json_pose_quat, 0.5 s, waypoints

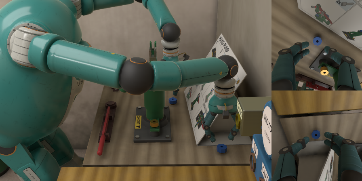R 620 -197 66, 1 0 -100, -100 0 -1, 40, tips 0 -29 146, 12 28 146, -12 28 146. L 467 144 68, 1 1 -100, 50 -86 -1, 40, tips 0 29 146, 12 -28 147, -12 -28 146. Base. Camera 437 -1281 757, -7 90 -44, 100 6 -4
{"right": {"position": [0.620, -0.197, 0.066], "rotation": [0.003, -0.706, 0.708, 0.000], "gripper": 0.040, "thumb": [0.000, -0.029, 0.146], "index": [0.012, 0.028, 0.146], "middle": [-0.012, 0.028, 0.146]}, "left": {"position": [0.467, 0.144, 0.068], "rotation": [0.005, -0.965, -0.262, -0.004], "gripper": 0.040, "thumb": [0.000, 0.029, 0.146], "index": [0.012, -0.028, 0.147], "middle": [-0.012, -0.028, 0.146]}, "base": [0.000, 0.000, 0.000]}

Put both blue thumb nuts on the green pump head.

{"right": {"position": [0.624, -0.192, 0.022], "rotation": [0.004, -0.708, 0.706, 0.000], "gripper": 0.041, "index": [0.012, 0.029, 0.146], "middle": [-0.012, 0.029, 0.146]}, "left": {"position": [0.475, 0.146, 0.022], "gripper": 0.041, "thumb": [0.000, 0.029, 0.145], "index": [0.012, -0.028, 0.146]}}
